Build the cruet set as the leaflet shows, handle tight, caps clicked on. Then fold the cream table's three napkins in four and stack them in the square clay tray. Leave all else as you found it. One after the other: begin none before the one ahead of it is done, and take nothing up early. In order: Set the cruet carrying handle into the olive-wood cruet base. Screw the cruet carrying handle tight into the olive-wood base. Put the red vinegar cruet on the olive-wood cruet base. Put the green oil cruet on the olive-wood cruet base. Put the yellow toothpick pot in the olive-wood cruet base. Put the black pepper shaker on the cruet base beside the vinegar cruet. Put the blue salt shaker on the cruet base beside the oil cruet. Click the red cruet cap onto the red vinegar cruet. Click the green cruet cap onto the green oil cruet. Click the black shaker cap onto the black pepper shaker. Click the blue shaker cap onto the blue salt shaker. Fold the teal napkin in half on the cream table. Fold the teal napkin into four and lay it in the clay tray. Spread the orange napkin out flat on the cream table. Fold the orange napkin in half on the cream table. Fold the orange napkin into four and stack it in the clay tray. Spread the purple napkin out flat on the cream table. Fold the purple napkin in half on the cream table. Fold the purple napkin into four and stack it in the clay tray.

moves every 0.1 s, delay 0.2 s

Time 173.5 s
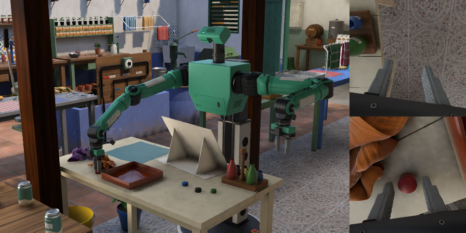C514 R396723831500600500553500415042e440632906 L629672755500600500560500420044e694609822

R500502502
R500501502
hold
hold
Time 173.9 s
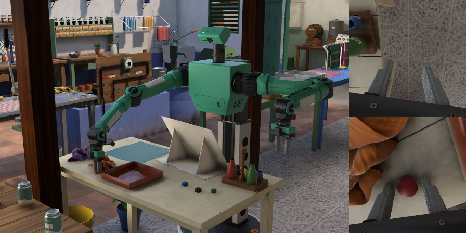C514 R396726831500600500553500415042e441634905 L629672755500600500560500420044e694609822

hold
R501500501
R501501501500500500460
R501501502500500500460
R501500502500500500460
hold
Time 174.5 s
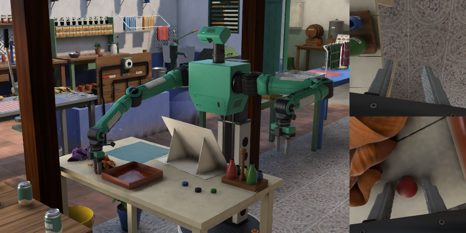C514 R396726831500600500553500415041e441635904 L629672755500600500560500420044e694609822

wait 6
R501500502
hold
hold
R502492503
R503482503
R503469504
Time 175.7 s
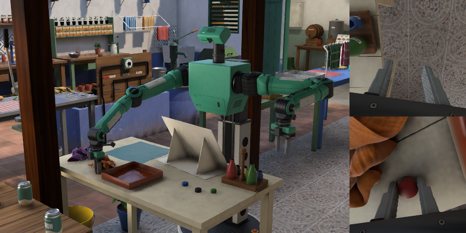C514 R396726831500600500553500415028e441635904 L629672755500600500560500420044e694609822

R505461504
R507456504e488465513
R511456504
R516457503
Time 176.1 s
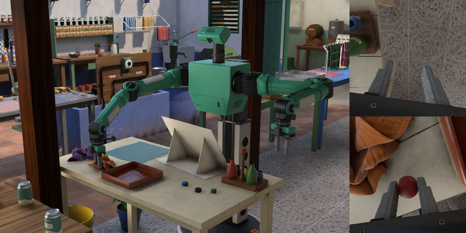C514 R398716832500600500553500415028e435625910 L629672755500600500560500420044e694609822

R520459503 L500499501
R522459502
R524460502
R525461502
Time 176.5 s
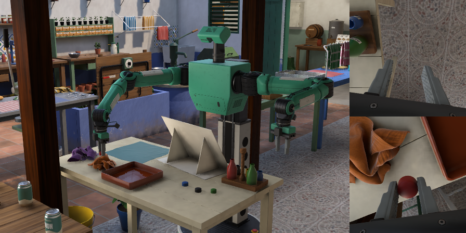C514 R404698832500600500553500415028e431611916 L629672755500600500560500420044e694608822

R525461502e501472506
R525461502
R525460502
R525460502
